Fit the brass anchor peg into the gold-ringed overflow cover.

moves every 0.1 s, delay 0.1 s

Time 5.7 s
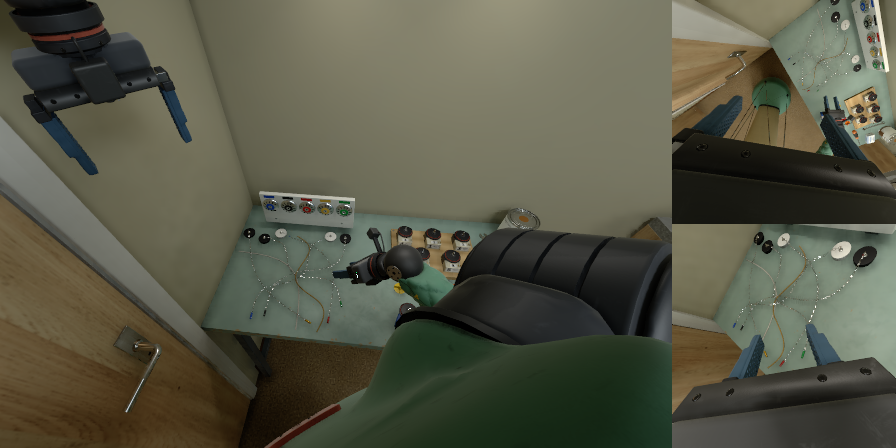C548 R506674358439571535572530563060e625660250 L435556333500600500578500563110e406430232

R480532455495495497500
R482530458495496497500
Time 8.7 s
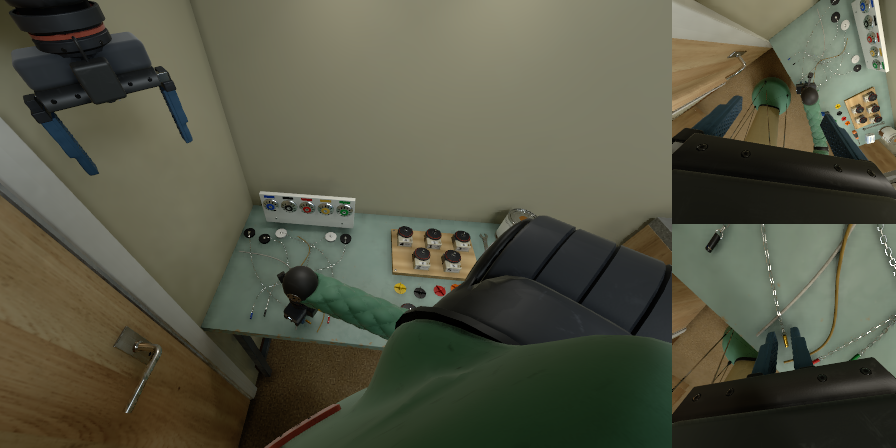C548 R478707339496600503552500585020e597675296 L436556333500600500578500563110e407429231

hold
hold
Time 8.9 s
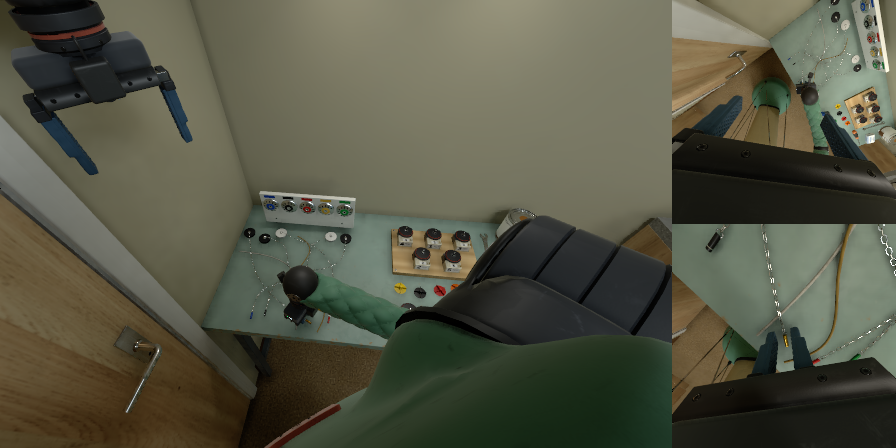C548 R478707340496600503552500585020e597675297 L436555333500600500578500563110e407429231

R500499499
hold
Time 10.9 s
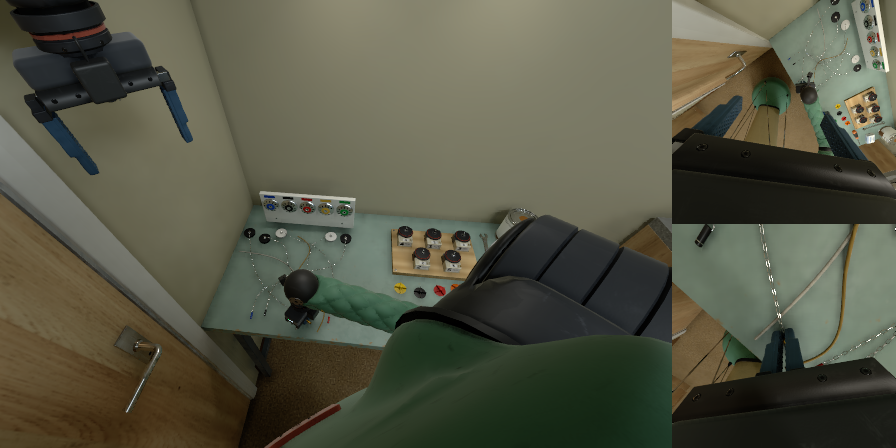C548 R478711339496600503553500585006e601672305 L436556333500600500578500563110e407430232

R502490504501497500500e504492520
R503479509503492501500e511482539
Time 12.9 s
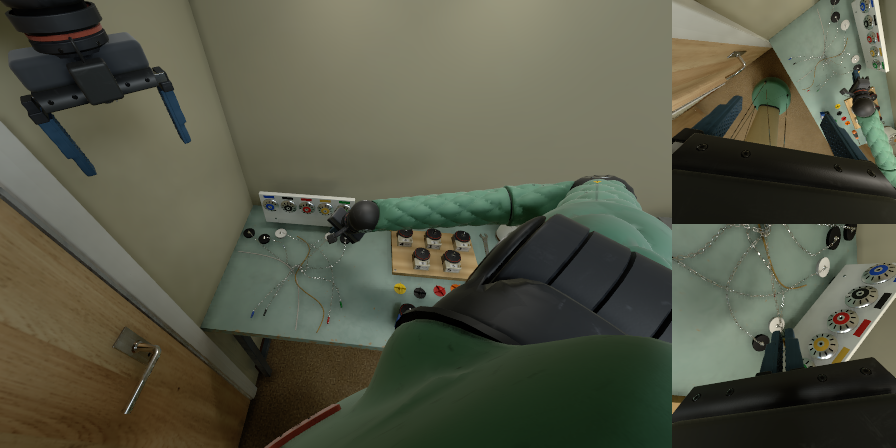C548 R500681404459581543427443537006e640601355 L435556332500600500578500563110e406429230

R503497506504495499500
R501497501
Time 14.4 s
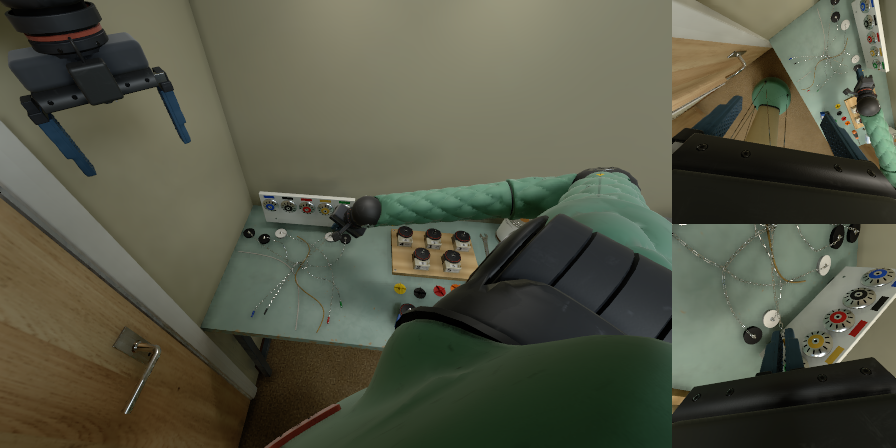C548 R500681408460582541421446530006e640597357 L435555332500600500578500563110e406429230

R488501507490493486500
R489501508490492486500
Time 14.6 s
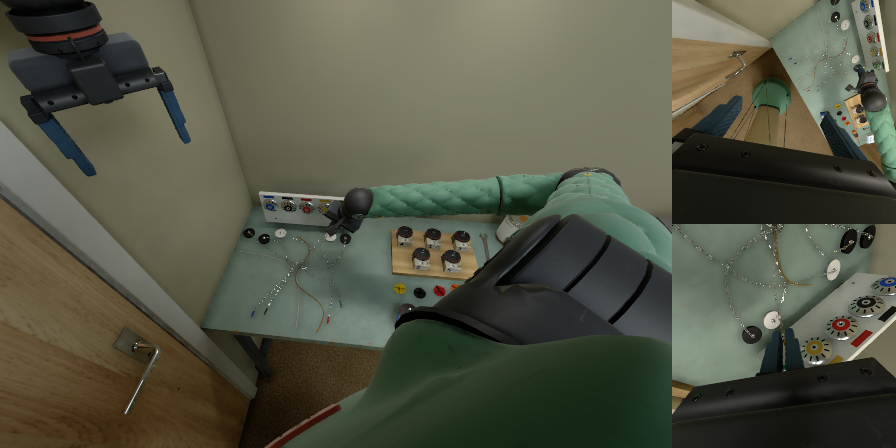C548 R498681410466588533415456529006e636600360 L435556332500600500578500563110e406429230

R490501508490492487500
R491499508489492487500
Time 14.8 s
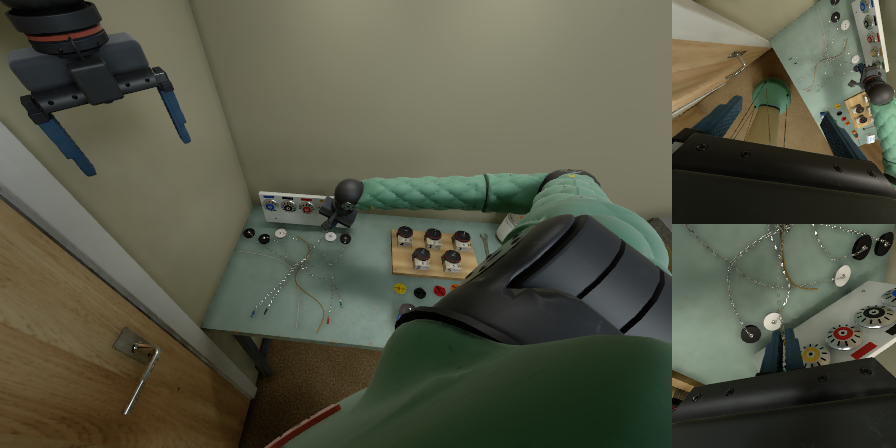C548 R495682412475594523408470526006e628605365 L435556332500600500578500563110e406429230

R491499508489491487500
R491499509489491488500
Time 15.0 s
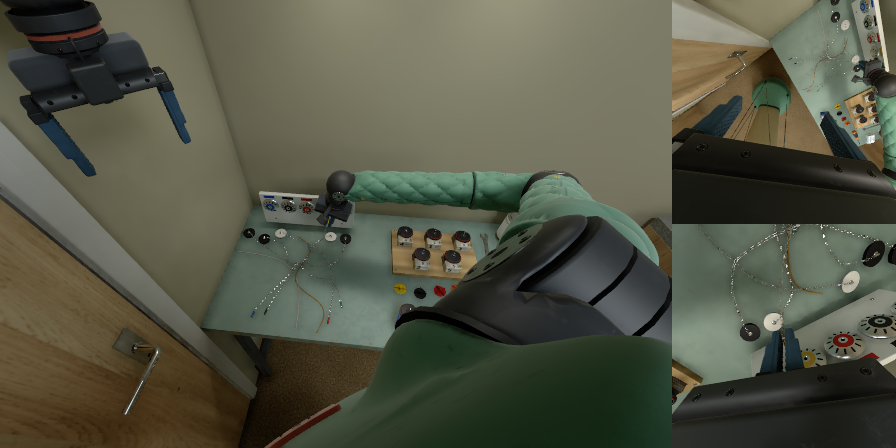C548 R494682413481597516405478523006e625607366 L435556332500600500578500563110e406429230

R493499510489492489500
R495499510490493490500
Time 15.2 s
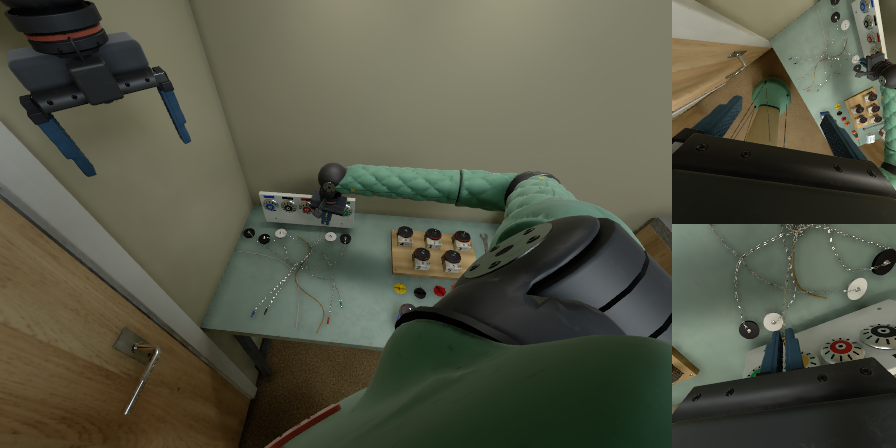C548 R492683416489599507402488518006e618610370 L435556332500600500578500563110e406429230

R497498510491494492500
R499498509495496495500
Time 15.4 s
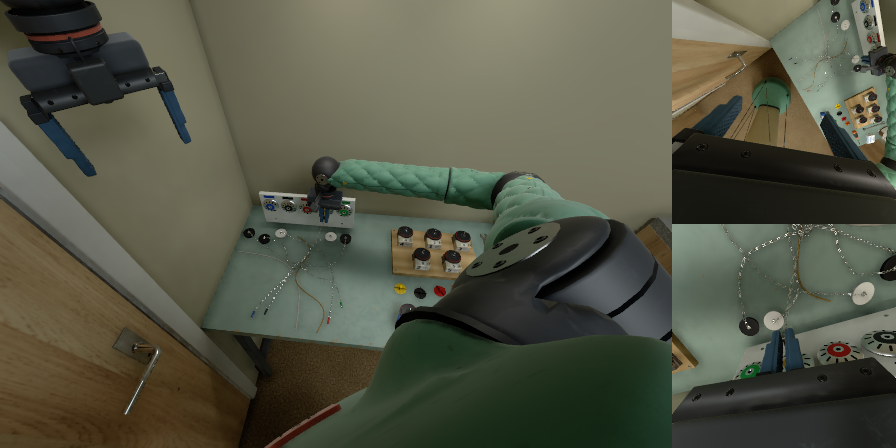C548 R491683418495600499401496514006e612612372 L435556332500600500578500563110e407429229

R501498508497497497500
R501498504
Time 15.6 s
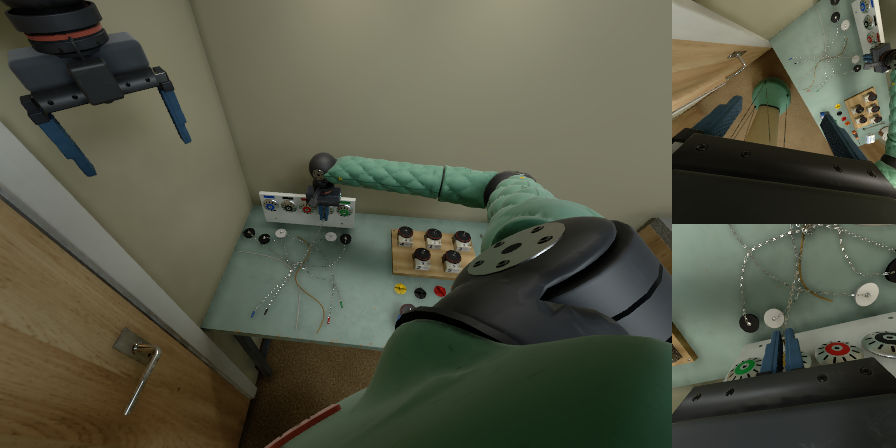C548 R491683420499600495401499511006e609613374 L435556332500600500578500563110e407429229

hold
hold
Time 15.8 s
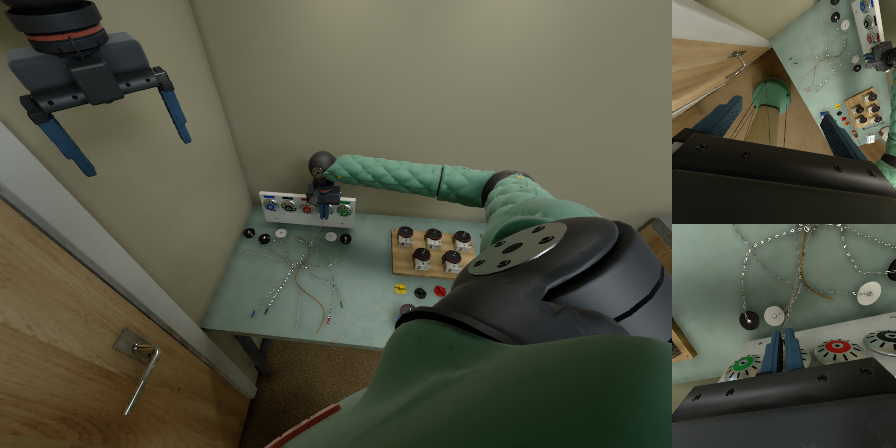C548 R492683421499600494401500510006e608613375 L436556332500600500578500563110e407429229

hold
hold
hold
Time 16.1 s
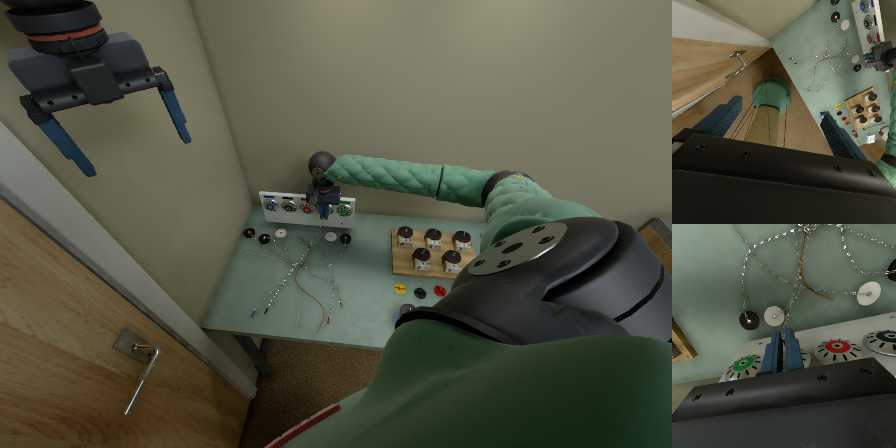C548 R491683421499600495401500510006e608613375 L435555332500600500578500563110e407429229

R500498499
hold
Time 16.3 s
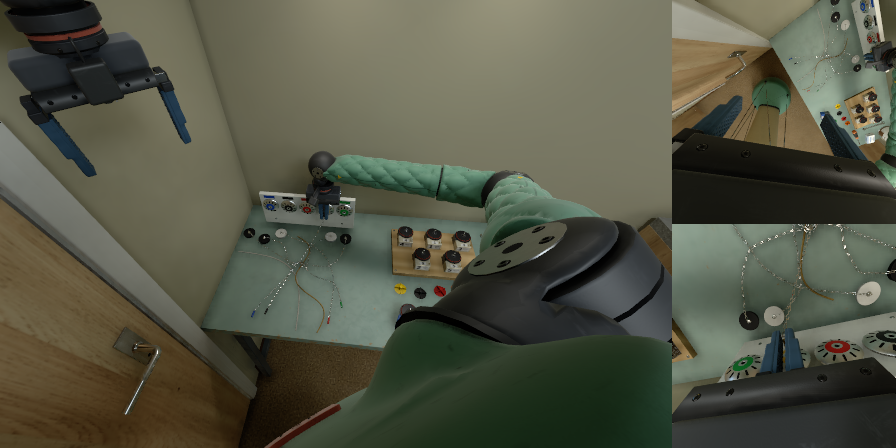C548 R491683421499600495401500510006e608613375 L435556332500600500578500563110e407429229

R501497500
hold
R500497500
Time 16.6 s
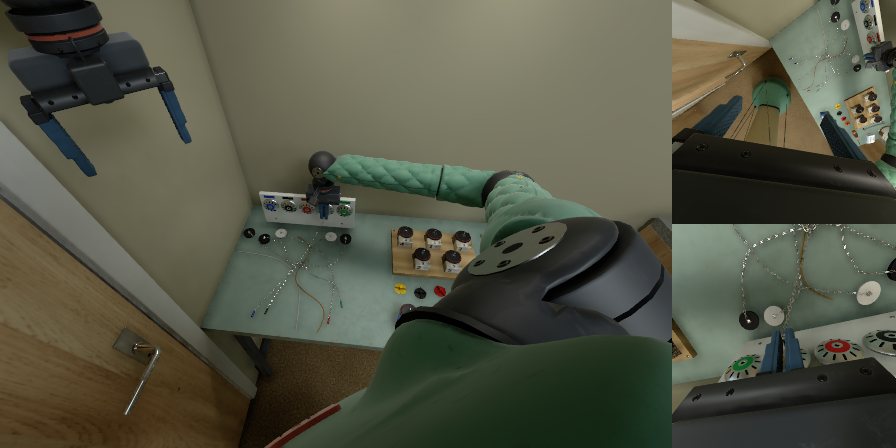C548 R492683421499600495401500510006e608613375 L435556332500600500578500563110e407429229

R500498501
R500498502
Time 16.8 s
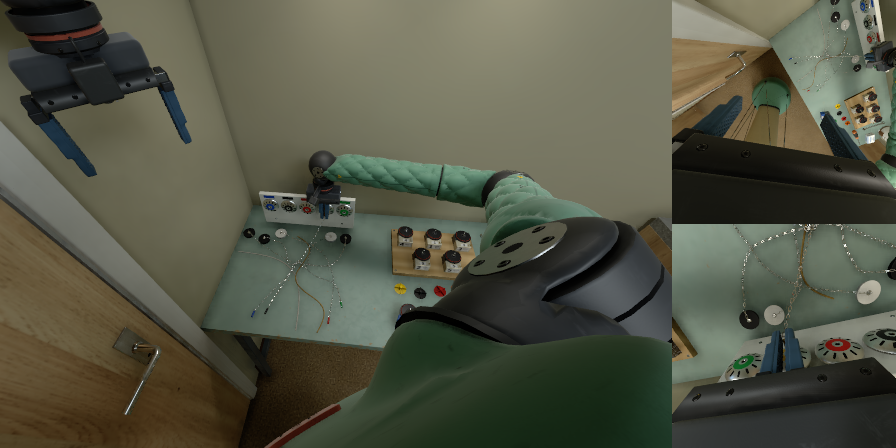C548 R492682421499600495401500510006e608613375 L435556332500600500578500563110e407429229

R500498502
R500498502
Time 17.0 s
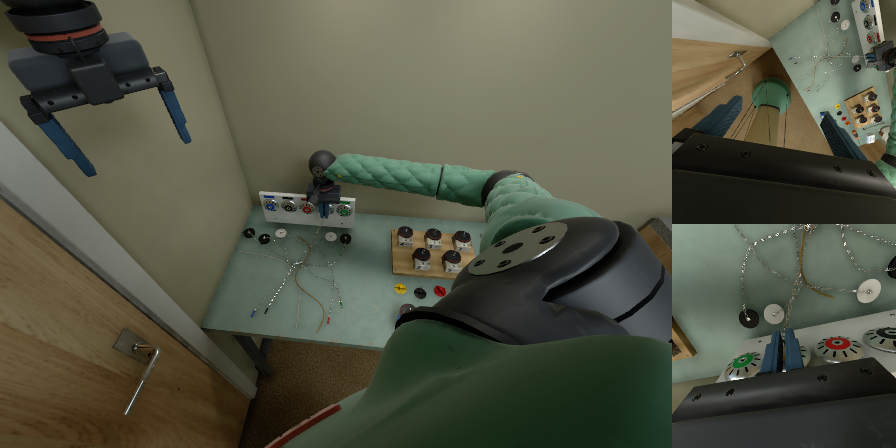C548 R492682422499600495401500510006e607613375 L435556332500600500578500563110e407429229

R501498502
hold
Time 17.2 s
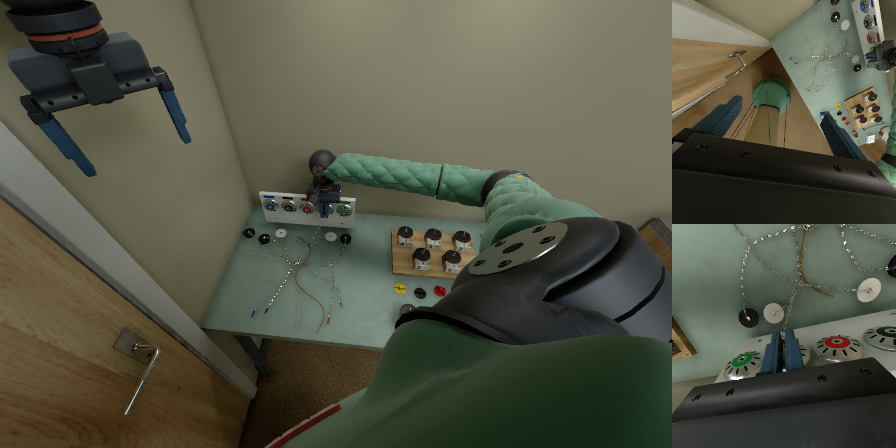C548 R492682423499600494401500510006e607613375 L435556332500600500578500563110e407429229

R500498501
hold
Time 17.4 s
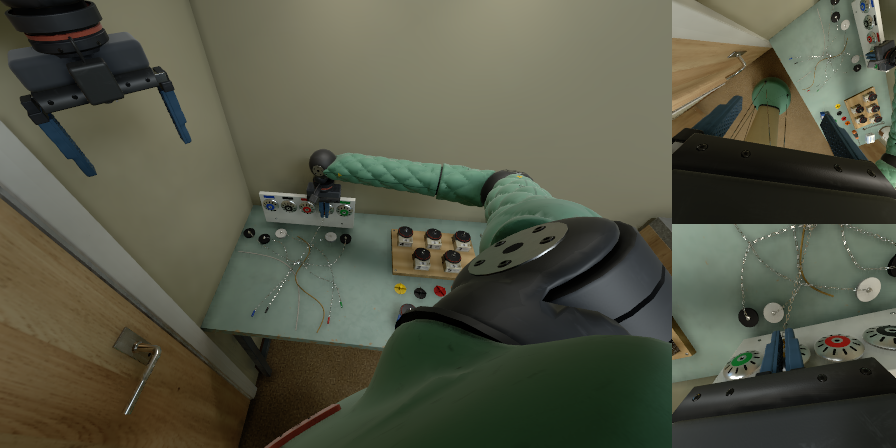C548 R492682423499600494401500510006e607613375 L435556332500600500578500563110e407429230

hold
hold
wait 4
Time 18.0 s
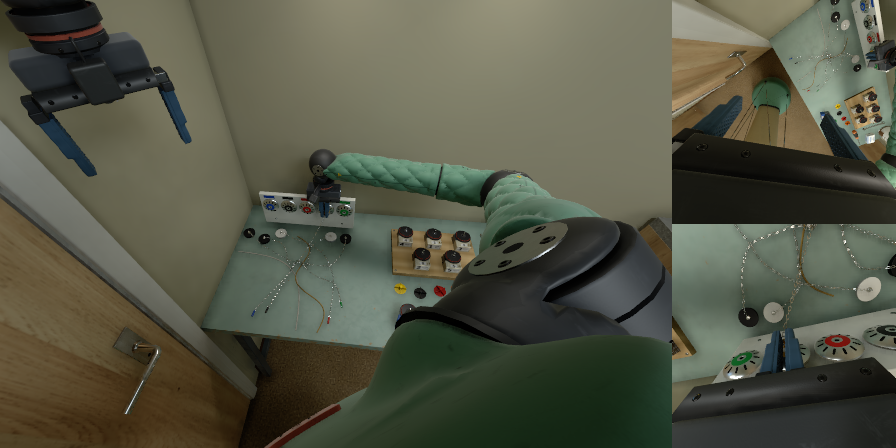C548 R492682423499600494401500510006e607613375 L435556332500600500578500563110e407429230

hold
R501498501
R501498503
R501498504
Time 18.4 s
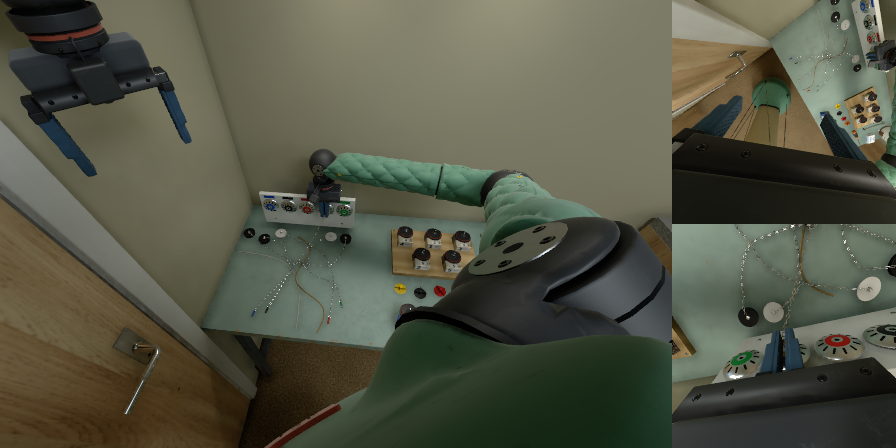C548 R492682423499600494401500510006e607613375 L435556332500600500578500563110e407429230

R501498504
R501498504
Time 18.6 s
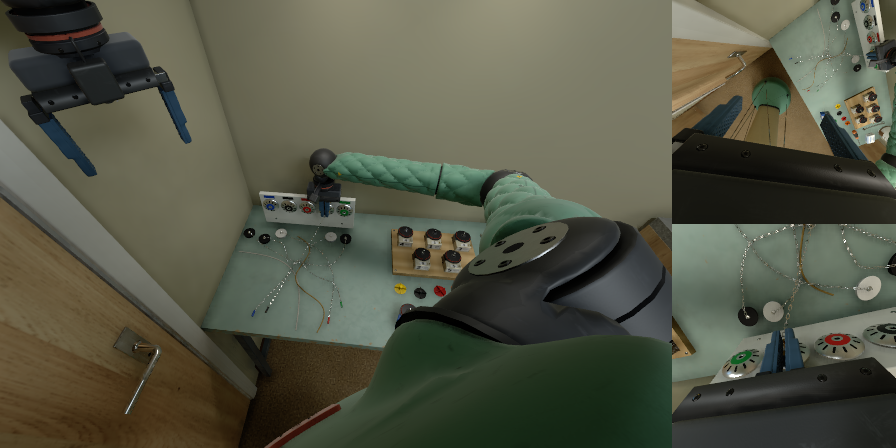C548 R492682424499600494401500510006e607613376 L435556332500600500578500563110e407429230

R501498505
hold
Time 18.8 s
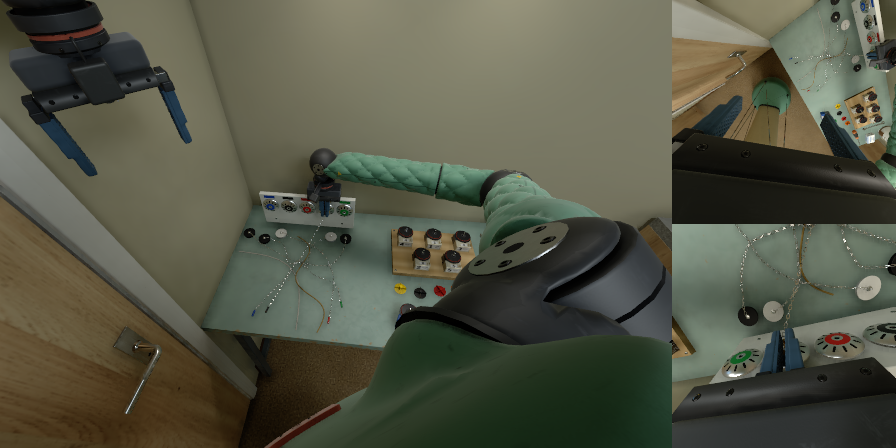C548 R492682424499600493401500510006e607613376 L435556332500600500578500563110e407429230

hold
R501498501
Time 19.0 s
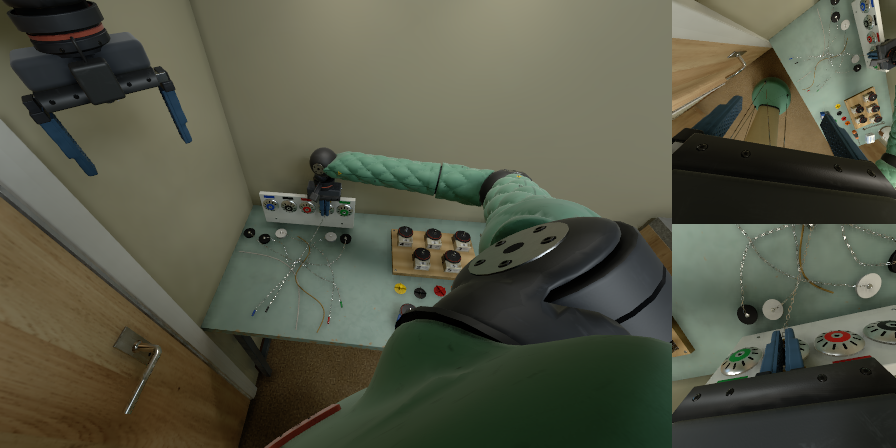C548 R492682425499600494401500510006e607613376 L435556332500600500578500563110e407429230

R502498501
hold
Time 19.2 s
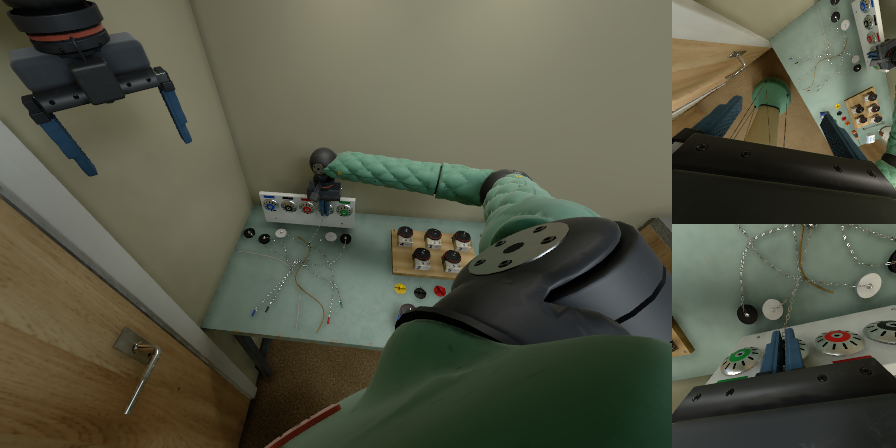C548 R492682425499600494401500510006e607613376 L435556332500600500578500563110e407429230

hold
hold
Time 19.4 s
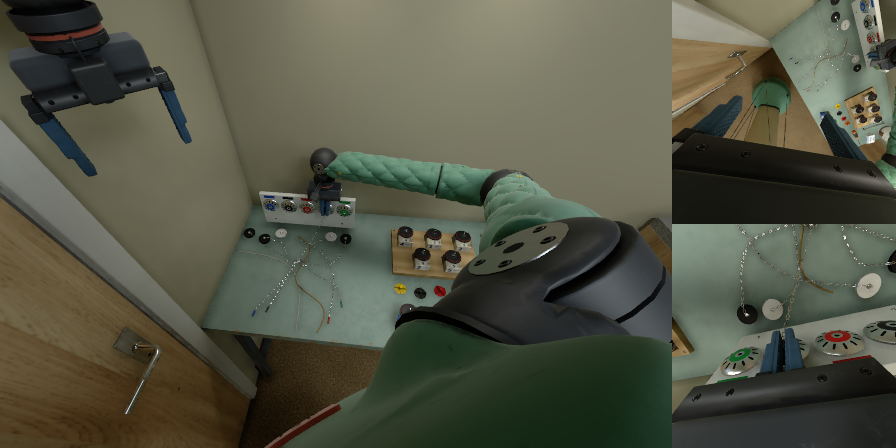C548 R492682425499600494401500510006e607613376 L436556332500600500578500563110e407429230

hold
R500498500
R500498498
hold
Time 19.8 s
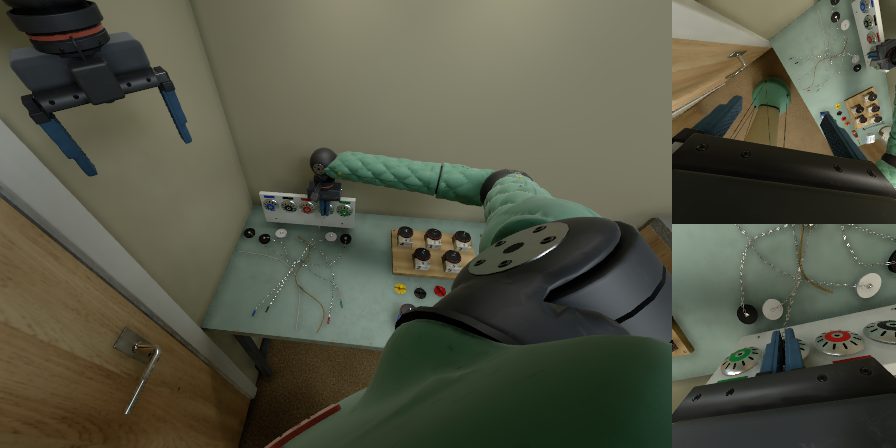C548 R492682425499600494401500510006e607613375 L436556332500600500578500563110e407429230

R500498498
R500498500
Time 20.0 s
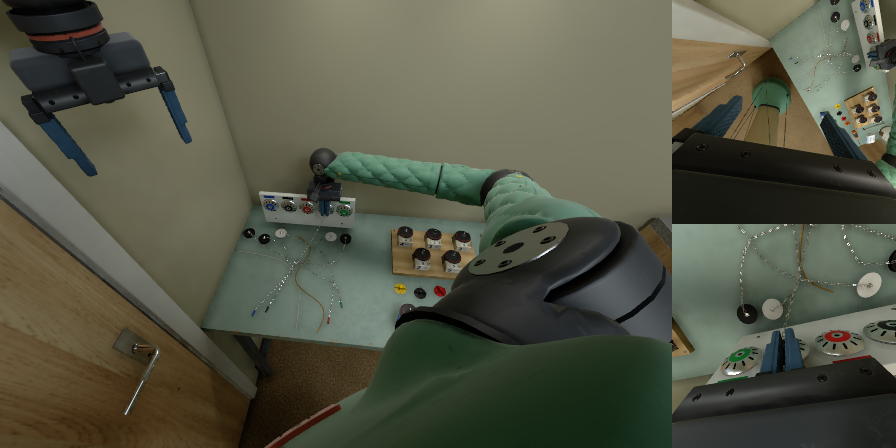C548 R492682425499600495401500510006e607613375 L436556332500600500578500563110e407429229

R501498501
R501498502
